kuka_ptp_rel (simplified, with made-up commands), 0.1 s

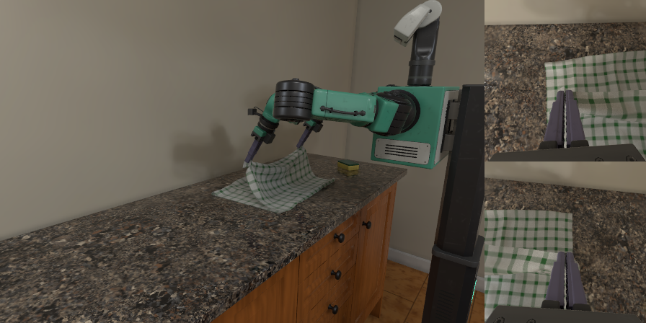R joints 101 56 -105 123 63 -71 -106, 533 -160 151, 50 0 -87, 0 -100 0, 2. L joints 106 59 -112 124 63 -70 -103, 532 191 149, 50 5 -87, 10 -100 0, 2. Torso joints 828. Camera -171 1014 405, 65 -72 -24, -75 -67 0

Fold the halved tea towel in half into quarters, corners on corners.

R: PTP_REL {A1 0.02, A2 0.06, A3 0.00, A4 0.09, A5 -0.02, A6 -0.02, A7 0.03}
L: PTP_REL {A1 0.03, A2 0.05, A3 0.00, A4 0.09, A5 -0.02, A6 -0.03, A7 0.03}
L: GRIP(2.6)
